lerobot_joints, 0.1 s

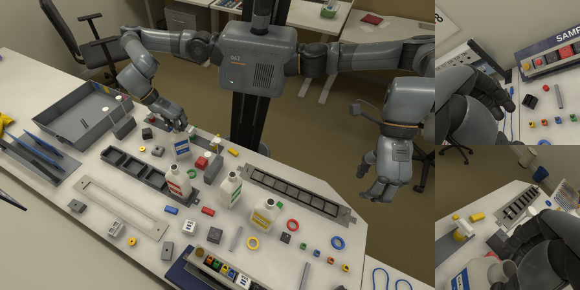R joints 7 92 8 131 128 -74 -47, 396 -230 198, 0 0 -100, 1 100 0, 28, tips 17 25 124, 26 69 125, 6 69 125, -13 40 67. L joints 84 104 -68 101 -88 69 -149, 548 357 312, 0 0 -100, -98 -19 0, 38, tips 17 -19 124, 26 -74 125, 6 -74 124, -13 -40 66. Torso joints 576. Base. Camera 883 72 794, -58 -17 -79, -27 96 0
{"right_j1.pos": 7.2, "right_j2.pos": 91.6, "right_j3.pos": 7.9, "right_j4.pos": 131.1, "right_j5.pos": 127.7, "right_j6.pos": -74.0, "right_j7.pos": -46.9, "right_grip.pos": 29, "right_thumb_x.pos": 16.8, "right_thumb_y.pos": 24.6, "right_thumb_z.pos": 123.7, "right_index_x.pos": 25.5, "right_index_y.pos": 68.9, "right_index_z.pos": 124.9, "right_middle_x.pos": 5.6, "right_middle_y.pos": 68.9, "right_middle_z.pos": 125.0, "right_ring_x.pos": -13.1, "right_ring_y.pos": 40.2, "right_ring_z.pos": 66.7, "left_j1.pos": 84.4, "left_j2.pos": 104.3, "left_j3.pos": -68.0, "left_j4.pos": 101.1, "left_j5.pos": -88.2, "left_j6.pos": 69.1, "left_j7.pos": -149.1, "left_grip.pos": 40, "left_thumb_x.pos": 16.9, "left_thumb_y.pos": -19.4, "left_thumb_z.pos": 123.7, "left_index_x.pos": 26.0, "left_index_y.pos": -73.8, "left_index_z.pos": 124.7, "left_middle_x.pos": 5.6, "left_middle_y.pos": -74.0, "left_middle_z.pos": 124.3, "left_ring_x.pos": -13.1, "left_ring_y.pos": -40.3, "left_ring_z.pos": 66.3, "t1.pos": 576.1, "forward.pos": 0.0, "left.pos": 0.0, "turn_left.pos": 0.0}

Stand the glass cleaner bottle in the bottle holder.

{"right_j1.pos": 6.8, "right_j2.pos": 91.7, "right_j3.pos": 7.4, "right_j4.pos": 131.3, "right_j5.pos": 127.4, "right_j6.pos": -73.5, "right_j7.pos": -47.2, "right_grip.pos": 20, "right_thumb_x.pos": 16.8, "right_thumb_y.pos": 27.7, "right_thumb_z.pos": 123.7, "right_index_x.pos": 24.5, "right_index_y.pos": 63.0, "right_index_z.pos": 124.9, "right_middle_x.pos": 5.6, "right_middle_y.pos": 62.9, "right_middle_z.pos": 125.0, "right_ring_x.pos": -13.1, "right_ring_y.pos": 40.2, "right_ring_z.pos": 66.8, "left_j1.pos": 84.2, "left_j2.pos": 104.4, "left_j3.pos": -68.1, "left_j4.pos": 101.3, "left_j5.pos": -88.3, "left_j6.pos": 68.7, "left_j7.pos": -149.0, "left_grip.pos": 40, "left_thumb_x.pos": 16.5, "left_thumb_y.pos": -19.4, "left_thumb_z.pos": 123.7, "left_index_x.pos": 26.1, "left_index_y.pos": -73.8, "left_index_z.pos": 124.7, "left_middle_x.pos": 5.6, "left_middle_y.pos": -74.1, "left_middle_z.pos": 124.2, "left_ring_x.pos": -13.3, "left_ring_y.pos": -40.2, "left_ring_z.pos": 66.4, "t1.pos": 578.6, "forward.pos": 0.0, "left.pos": 0.0, "turn_left.pos": 0.0}
